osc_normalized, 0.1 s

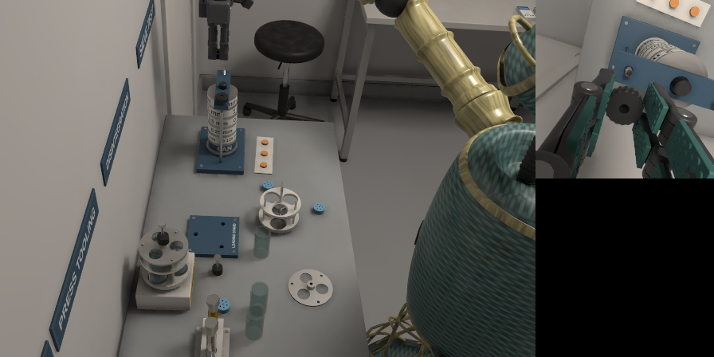R 835 -201 1096, 0 0 -100, -46 89 0, 28. Camera 187 951 1868, 28 -68 -68, -90 -44 7

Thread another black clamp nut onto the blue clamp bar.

[-0.038, -0.021, -0.059, 0.000, 0.000, 0.000, 1.00]
